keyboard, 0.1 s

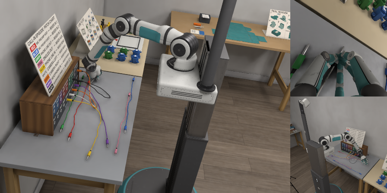R -193 1149 1948, 13 73 67, 89 21 -41, 5, tips 0 -9 145, 11 -4 145, 5 6 144, -4 14 147, -12 -9 146. Camera 1169, 7 55 83, 99 -13 0

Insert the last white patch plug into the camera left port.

> x5 index 1 0 1 middle 0 1 1 ring -1 1 1 little -1 0 1
